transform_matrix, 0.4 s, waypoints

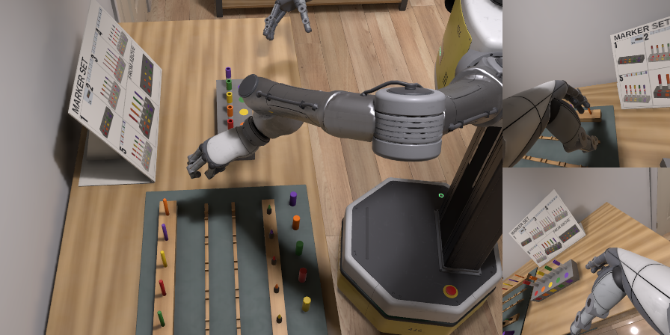R 526 -187 139, -2 90 -43, 91 -16 -38, 104, tips 9 -10 133, 25 112 135, 6 113 135, -11 113 131. L 651 333 158, 28 -17 -94, -80 -59 -13, 57, tips 13 -15 134, 26 -90 136, 7 -86 135, -11 -43 71. Base. Camera 460 1104 1145, 8 -62 -78, -99 -13 0
right matrix: 0.410 0.912 -0.016 0.526 0.395 -0.161 0.905 -0.187 0.822 -0.377 -0.426 0.139; gripper: 0.104; thumb: 0.009 -0.010 0.133; index: 0.025 0.112 0.135; middle: 0.006 0.113 0.135; ring: -0.011 0.113 0.131
left matrix: 0.537 -0.796 0.281 0.651 -0.787 -0.592 -0.172 0.333 0.303 -0.129 -0.944 0.158; gripper: 0.057; thumb: 0.013 -0.015 0.134; index: 0.026 -0.090 0.136; middle: 0.007 -0.086 0.135; ring: -0.011 -0.043 0.071
base: 0.000 0.000 0.000

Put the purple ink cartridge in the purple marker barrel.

right matrix: 0.409 0.912 -0.016 0.526 0.395 -0.161 0.905 -0.186 0.822 -0.377 -0.426 0.139; middle: 0.007 0.113 0.135
left matrix: 0.379 -0.920 0.099 0.705 -0.919 -0.387 -0.075 0.415 0.107 -0.062 -0.992 0.149; gripper: 0.029; thumb: 0.015 -0.030 0.134; index: 0.026 -0.073 0.136; middle: 0.007 -0.074 0.136; ring: -0.011 -0.044 0.070
base: 0.000 0.000 0.001
